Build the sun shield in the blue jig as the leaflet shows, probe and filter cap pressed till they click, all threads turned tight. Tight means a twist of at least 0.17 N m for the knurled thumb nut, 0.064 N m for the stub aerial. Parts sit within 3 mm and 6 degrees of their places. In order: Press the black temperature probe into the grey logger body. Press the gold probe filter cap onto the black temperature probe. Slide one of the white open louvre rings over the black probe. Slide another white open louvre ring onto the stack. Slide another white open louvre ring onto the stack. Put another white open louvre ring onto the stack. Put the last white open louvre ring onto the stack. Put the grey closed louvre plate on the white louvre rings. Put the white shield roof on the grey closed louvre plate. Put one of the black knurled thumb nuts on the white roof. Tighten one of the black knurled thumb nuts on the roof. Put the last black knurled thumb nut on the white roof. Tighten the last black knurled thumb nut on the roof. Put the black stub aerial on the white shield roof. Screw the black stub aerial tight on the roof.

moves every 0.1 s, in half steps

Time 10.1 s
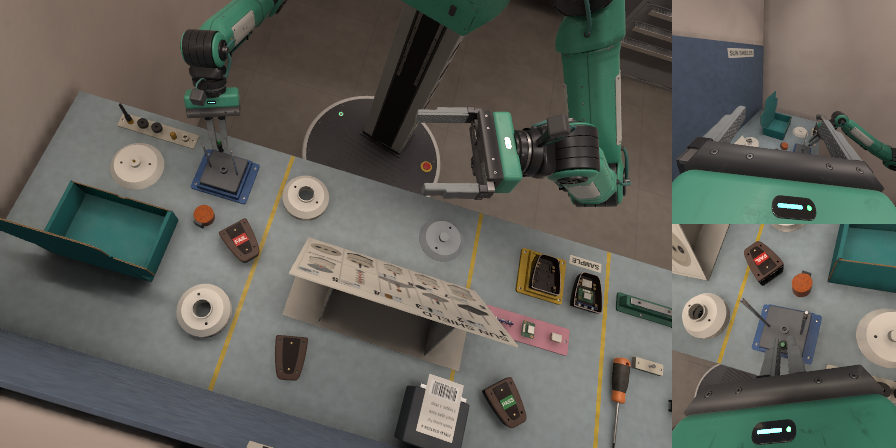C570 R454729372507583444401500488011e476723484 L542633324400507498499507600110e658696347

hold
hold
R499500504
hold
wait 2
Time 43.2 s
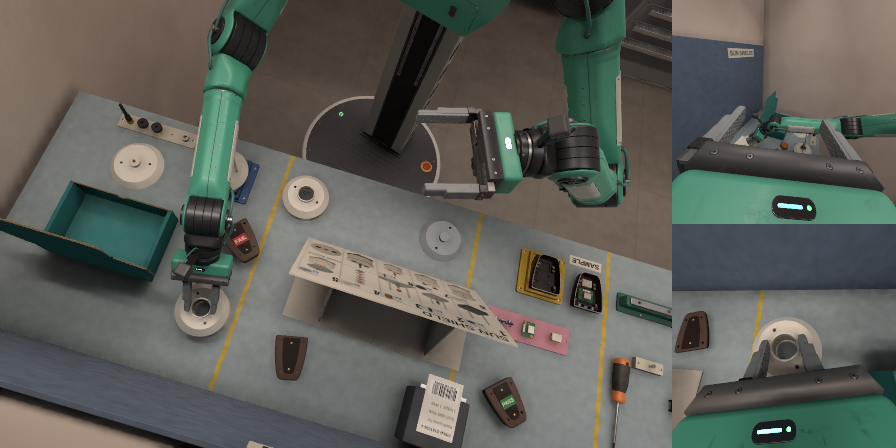C570 R449736281490571431401496510041e466686411 L542633323400507498499507600110e658696347

R530486518498500486500
R552488529
R556488529
R545492525
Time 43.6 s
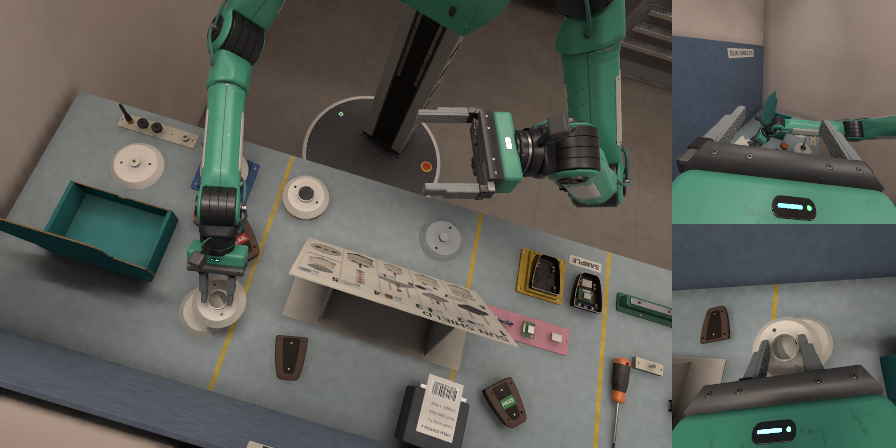C570 R459734285493571430401500510041e465691416 L542633324400507498499507600110e658696347

R525494514
R510498507
hold
hold
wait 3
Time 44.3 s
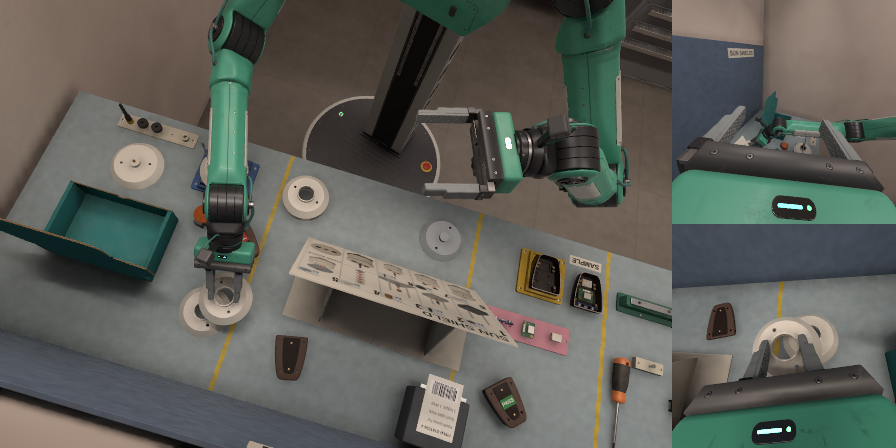C570 R461734286493571430401500510041e465692418 L542633323400507498499507600110e658696347

R499496502
hold
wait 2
R493480525500492500500
R485462548500484500500
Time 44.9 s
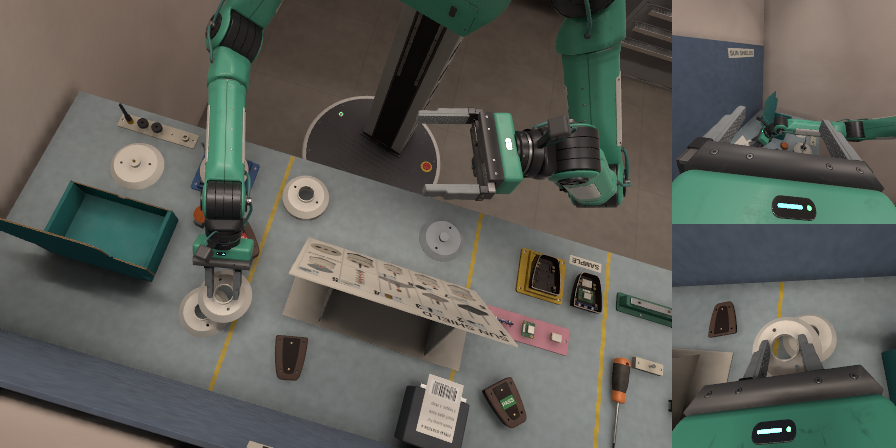C570 R461733288494571430400500508041e463692419 L542633323400507498499507600110e658696347

R473448570500476500500
R471440579500472500500
R470438584502468499500
R471442586502466499500
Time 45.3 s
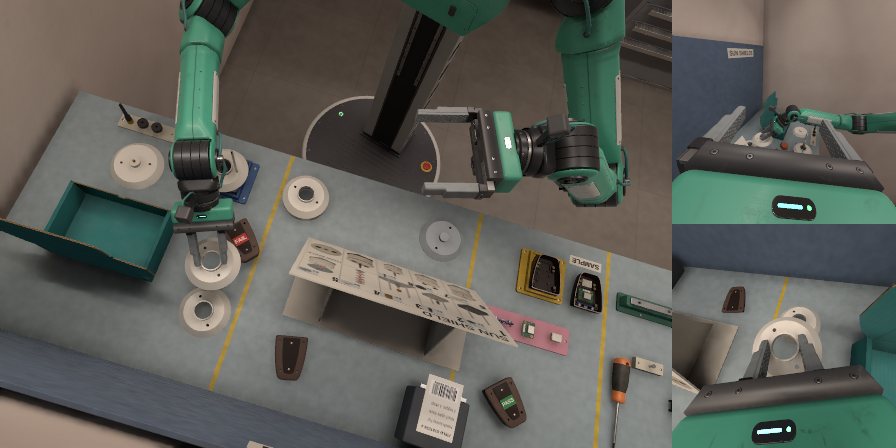C570 R455720305509572431401500487041e449691433 L542633324400507498499507600110e658696347

R468446591502466499500
R469450594502466499500
R468456597500464500500
R466460597500464500500e459482568
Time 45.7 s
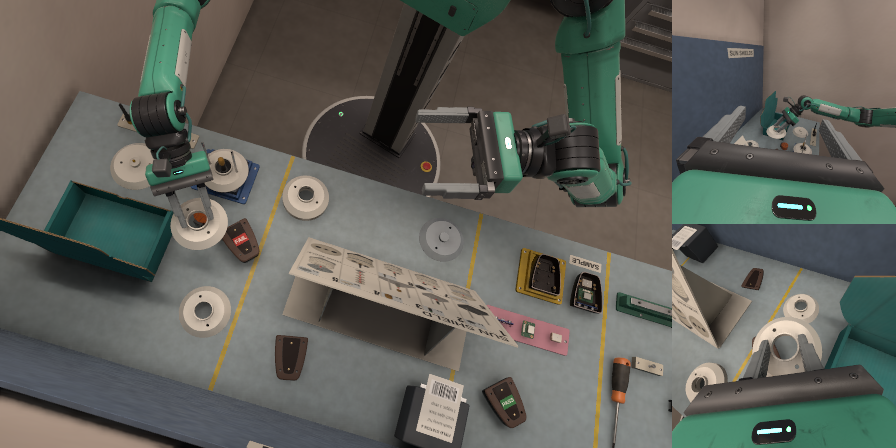C570 R449712321523573435406500466041e437686448 L542633323400507498499507600110e658696347

R464466600502464499500
R464472600502462501500
R465478602501462502500
R466484604501462502500
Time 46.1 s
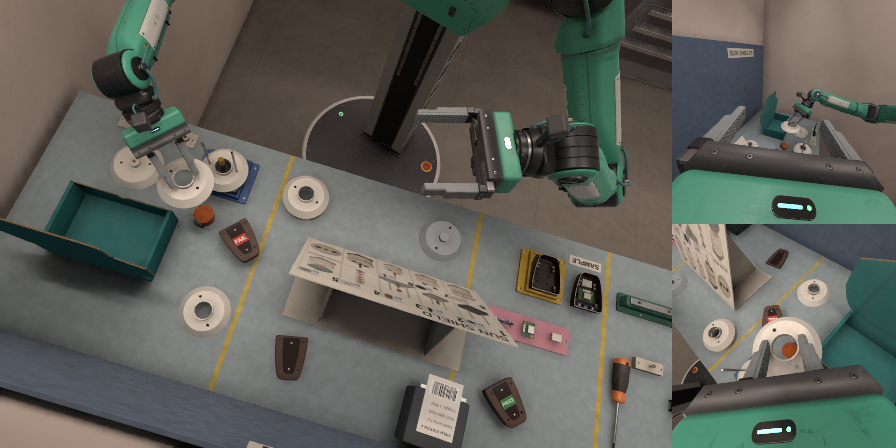C570 R441706343539574445419499441041e430682463 L542633324400507498499507600110e658696347

R465488602502464499500
R467492593502466499500
R476498574500472500500
R482498553501480502500
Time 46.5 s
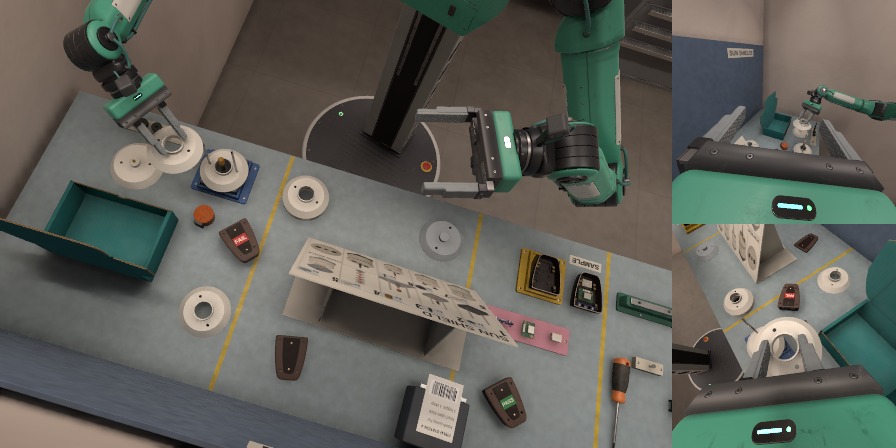C570 R434705361550574456434500425041e426678474 L542633324400507498499507600110e658696347

R492498529
hold
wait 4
R502498501
hold
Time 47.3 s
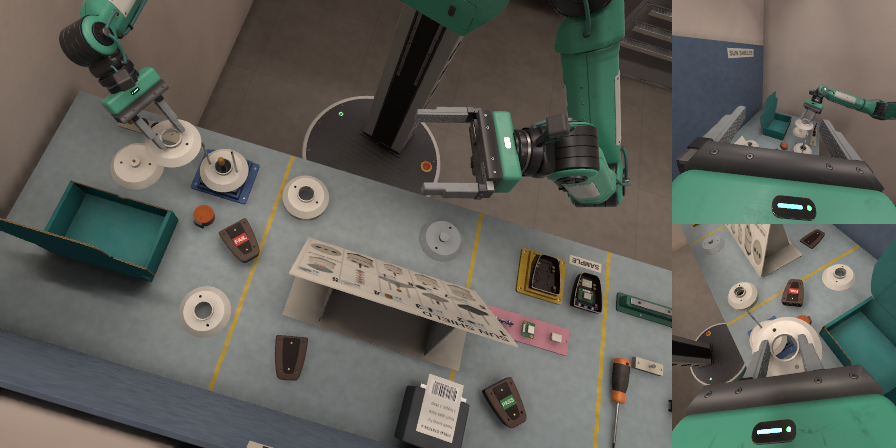C570 R434705363551575457436500423041e426677476 L542633324400507498499507600110e658696347

R502500501
hold
hold
R530500502
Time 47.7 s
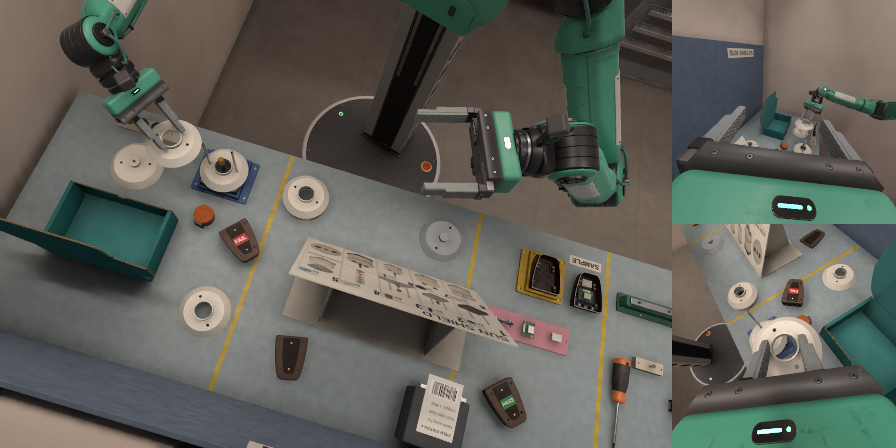C570 R434705363551575457436500424041e426677476 L542633324400507498499507600110e658696347

R559502504
R583504505
R587502506
R574502505501498498500
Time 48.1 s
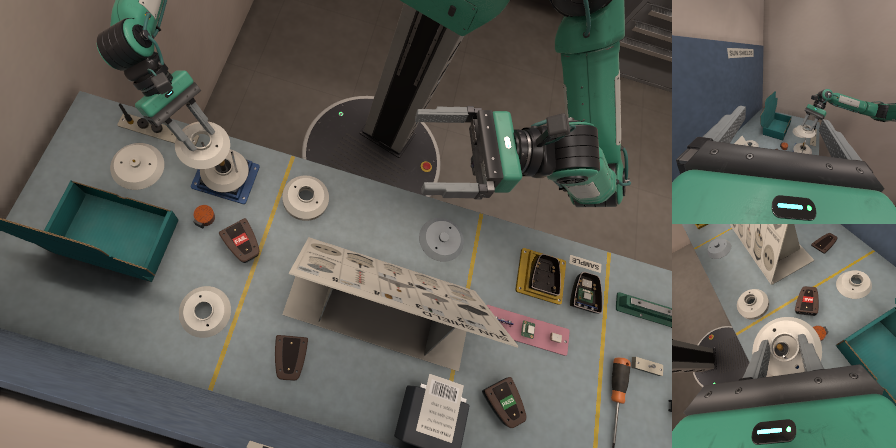C570 R450706363550575457436500423041e427679478 L542633324400507498499507600110e658696346

R554502505
R528500502
R511500501
R502506501
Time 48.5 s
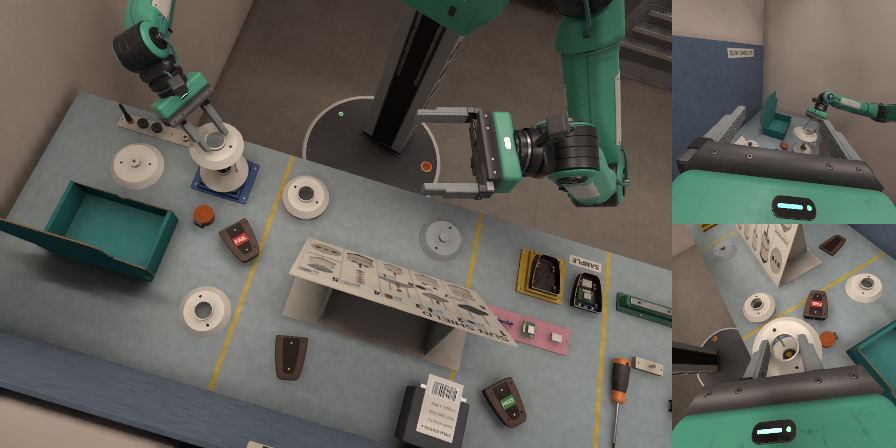C570 R455707363552575458436501423041e427680478 L542633324400507498499507600110e658696346

R501514502
R501518502
R501518502
hold
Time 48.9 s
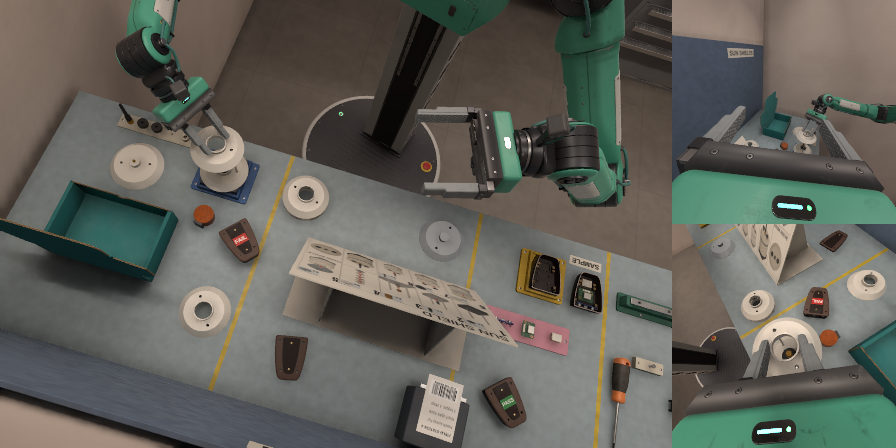C570 R455711363552575458436501423041e428682479 L542633324400507498499507600110e658696346

R501502502
hold
hold
R501526504
R501556504
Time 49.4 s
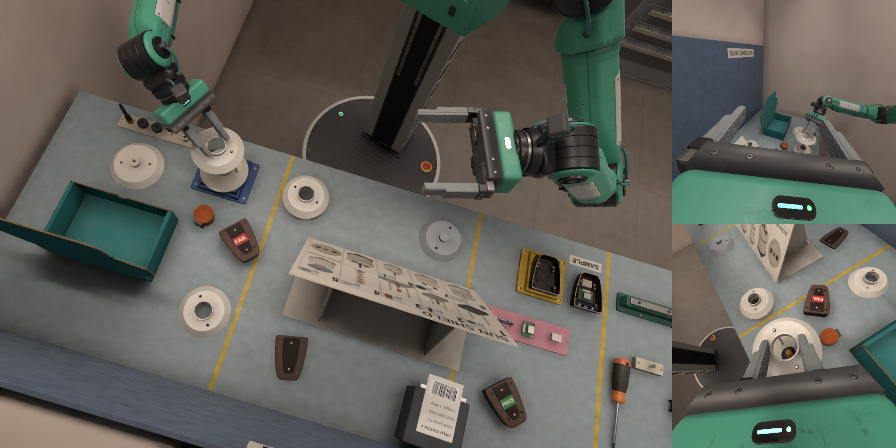C570 R455715364552575458436501423041e429682479 L542633324400507498499507600110e658696347

R502576501
R501576502
R501570502
R501560504
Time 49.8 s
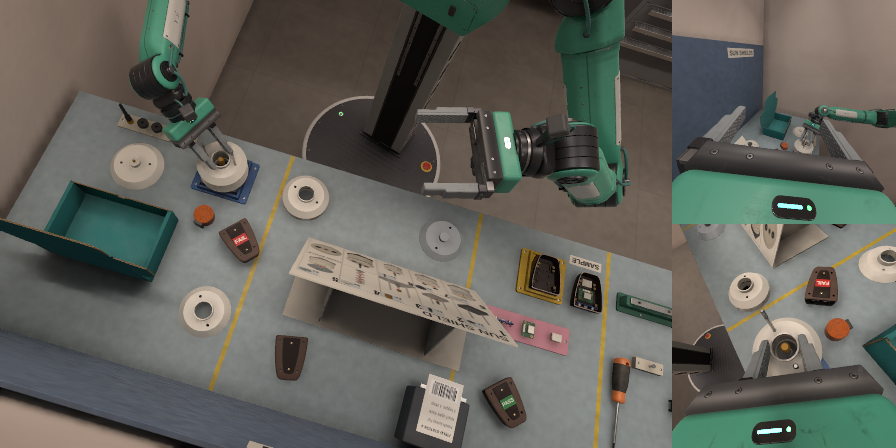C570 R455728364552575458437501423041e432688479 L542633324400507498499507600110e658696346

R501544502
R501528504
R501514502
hold
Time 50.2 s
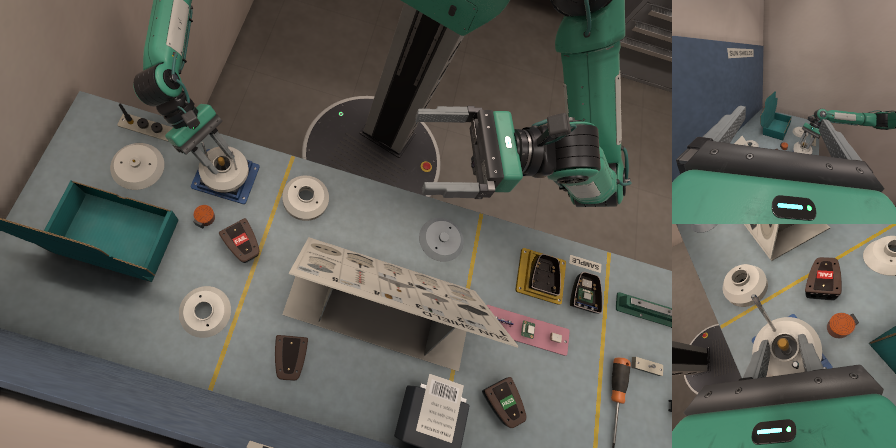C570 R455735364552574458437500423041e433690480 L542633324400507498499507600110e658696347

hold
R501506502501502502500
hold
hold
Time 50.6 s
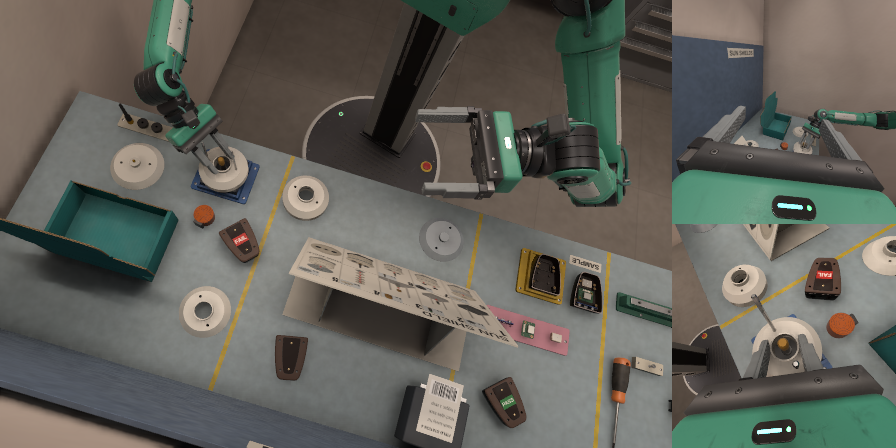C570 R455735364551574457436500423041e433690480 L542633324400507498499507600110e658696347

R501506502502500501510
R501506502502500501509
hold
hold
R501500502
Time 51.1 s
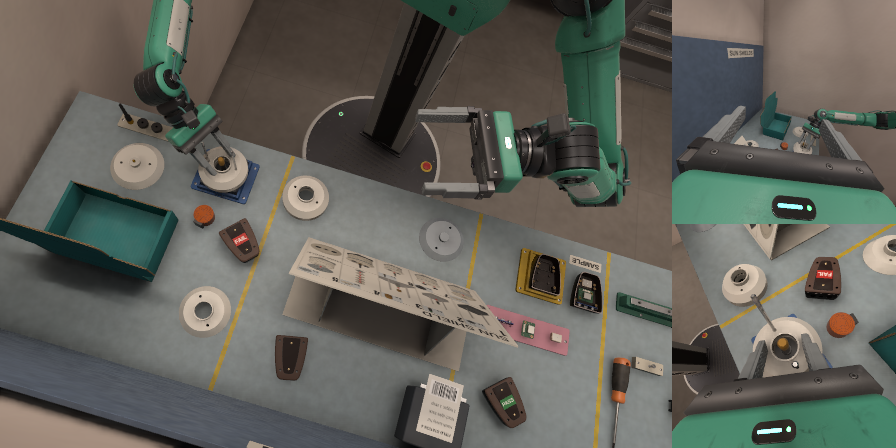C570 R455735364551575458436500423051e433690479 L542633324400507498499507600110e658696346

R501474502
R501442502
R501412502
R503404503
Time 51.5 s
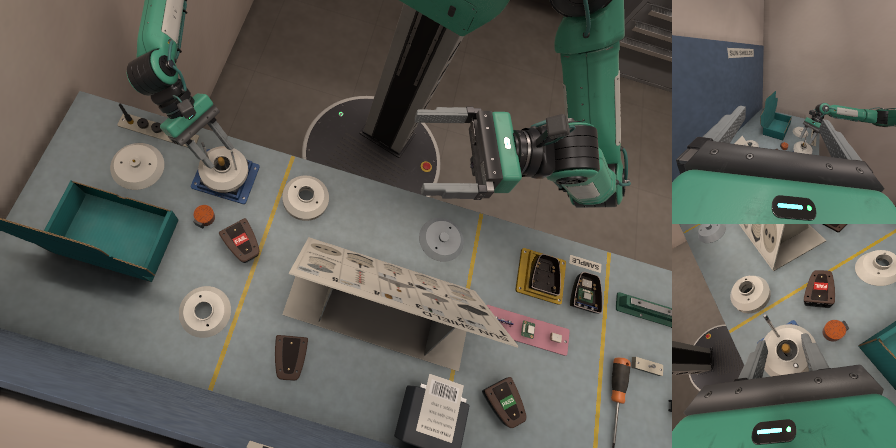C570 R455725364551575458436501423050e431686480 L542633323400507498499507600110e658696346

R503402497500502500500e486476489
R500412485500506500504
R497442453500518500500
R496472422500530500500
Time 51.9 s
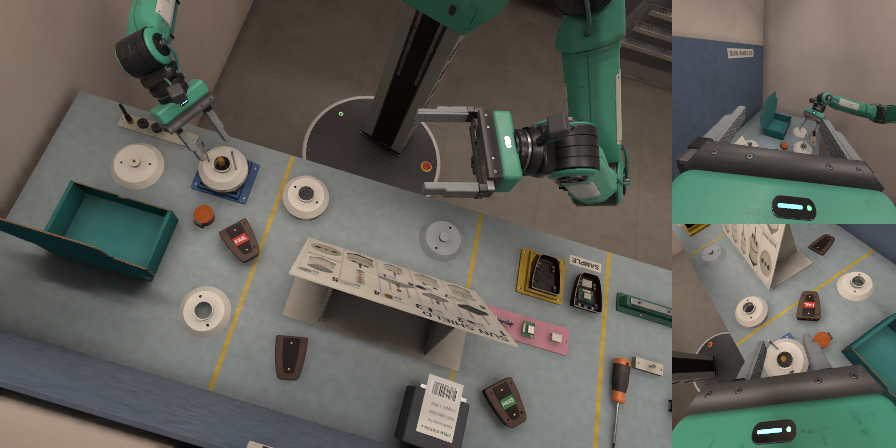C570 R454707357547575454429500429054e429682476 L542633324400507498499507600110e658696347

R499492402500536500500
R497496395500540500500
R495498395500540500500
R493500396500542500500
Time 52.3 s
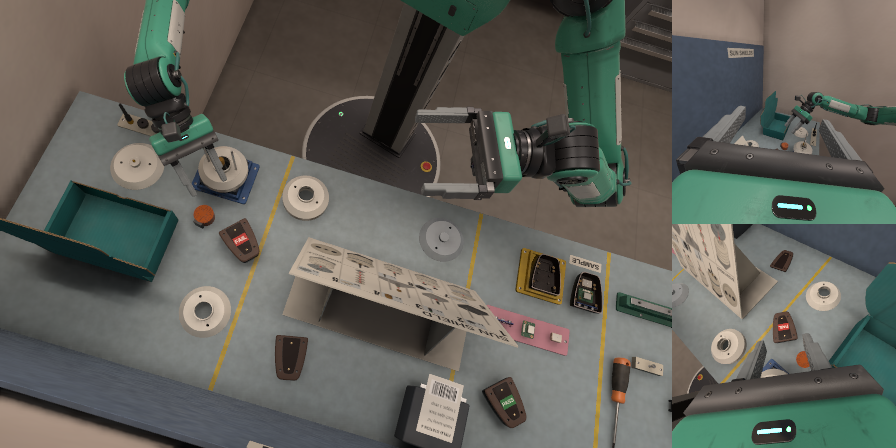C570 R453707335533575443413501451054e432684460 L542633323400507498499507600110e658696347

R493502398501542502500
R495508397501542502500
R493522398499540502500
R493540398498540501500
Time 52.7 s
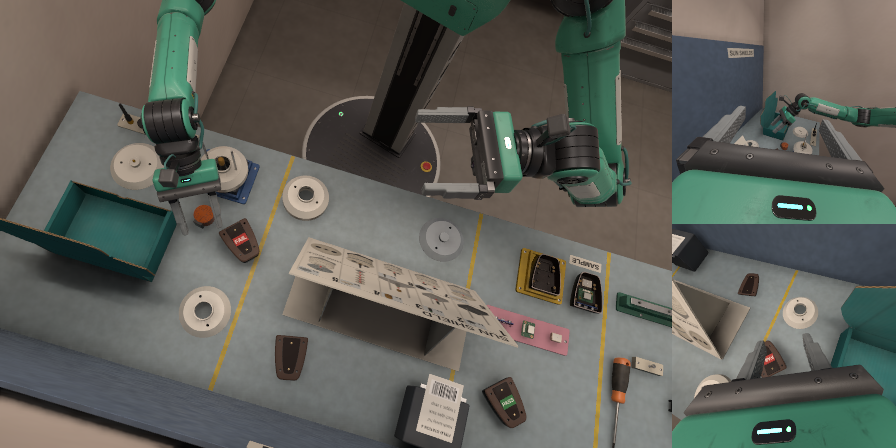C570 R452710314514575436402500478054e439685443 L542633323400507498499507600110e658696347

R494560406500538500500
R494576416500536500500
R494586429501530502500
R496588443501526502500
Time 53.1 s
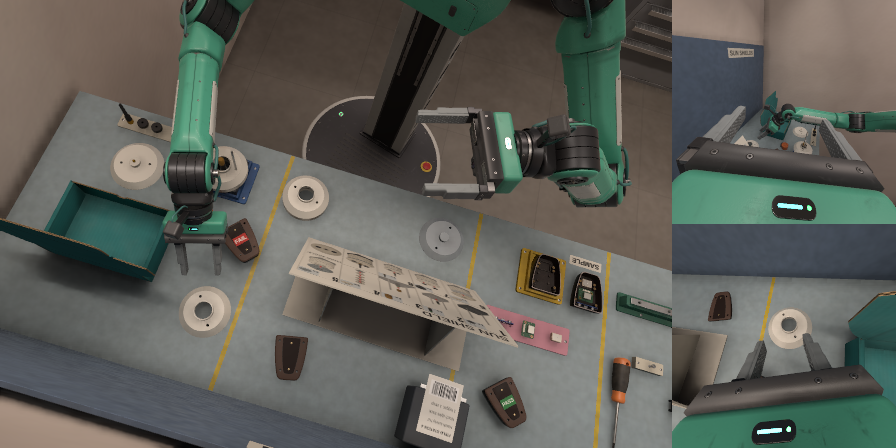C570 R450726296499576435400500501054e451687427 L542633323400507498499507600110e658696347

R498574457501520502500
R498554471498514501500
R497528488
R498510501
